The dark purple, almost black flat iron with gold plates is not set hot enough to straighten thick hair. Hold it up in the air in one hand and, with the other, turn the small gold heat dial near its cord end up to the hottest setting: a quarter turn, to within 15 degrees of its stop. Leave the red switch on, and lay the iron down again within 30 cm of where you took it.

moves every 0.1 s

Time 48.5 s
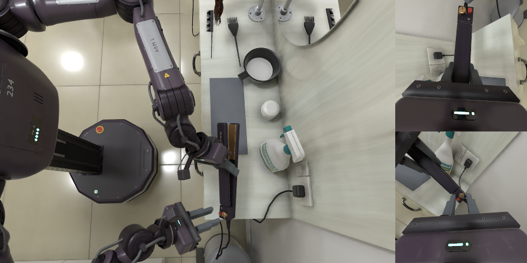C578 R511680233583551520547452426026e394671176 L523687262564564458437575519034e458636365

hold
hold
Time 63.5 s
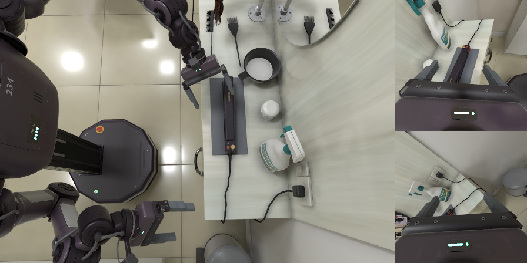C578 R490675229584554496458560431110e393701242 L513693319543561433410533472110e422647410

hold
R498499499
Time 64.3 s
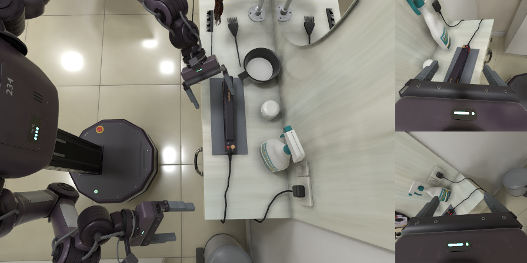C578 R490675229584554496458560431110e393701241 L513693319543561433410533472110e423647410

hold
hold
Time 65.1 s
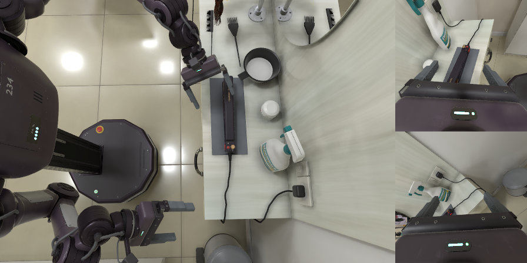C578 R490675229584554496458560431110e393701241 L513693319543561433410533472110e423647410

hold
hold
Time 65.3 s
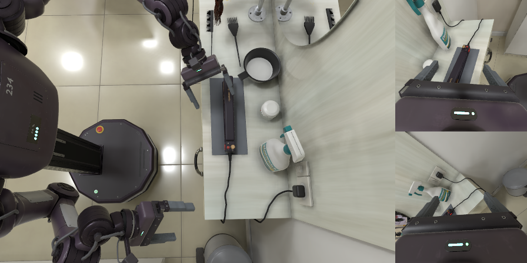C578 R490675229584554496458560431110e393701241 L513693319543561433410533472110e423647410

done
